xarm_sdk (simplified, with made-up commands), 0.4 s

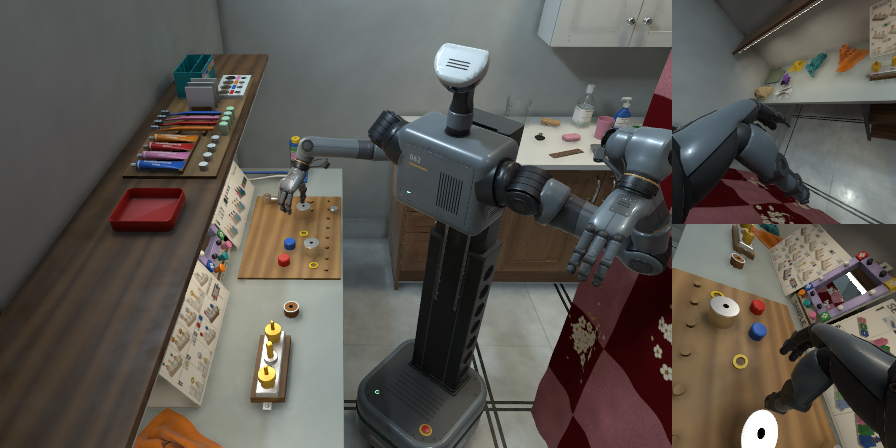R 124 -581 106, 1 0 -100, 100 9 1, 67, tips 17 5 124, 27 88 125, 6 88 125, -13 40 67. L 266 441 544, 0 0 -100, -100 0 0, 96, tips 17 13 122, 29 -106 123, 6 -107 125, -18 -107 121. Base. Camera 1124 593 1158, -58 -56 -60, -69 72 0
right.set_servo_cartesian([123.8, -581.3, 105.6, 179.5, -0.2, 95.5])
right.set_gripper_position(589)
right.move_thumb(16.6, 5.2, 123.5)
right.move_index(27.3, 88.2, 124.9)
right.move_middle(5.6, 88.4, 124.8)
right.move_ring(-13.1, 40.1, 66.8)
left.set_servo_cartesian([265.9, 441.3, 544.4, 180.0, -0.2, -90.0])
left.set_gripper_position(850)
left.move_thumb(16.9, 12.7, 121.9)
left.move_index(29.1, -106.0, 123.5)
left.move_middle(5.6, -106.9, 124.6)
left.move_ring(-18.0, -107.0, 121.0)
base.move(0.0, 0.0, 0.0)

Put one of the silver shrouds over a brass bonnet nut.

right.set_servo_cartesian([64.6, -610.6, 88.6, 179.6, -0.3, 96.7])
right.set_gripper_position(591)
right.move_thumb(16.5, 5.3, 123.5)
right.move_index(26.9, 88.4, 124.8)
right.move_middle(5.6, 88.6, 124.8)
right.move_ring(-13.1, 40.1, 66.9)
left.set_servo_cartesian([265.7, 441.0, 544.7, 180.0, -0.2, -90.0])
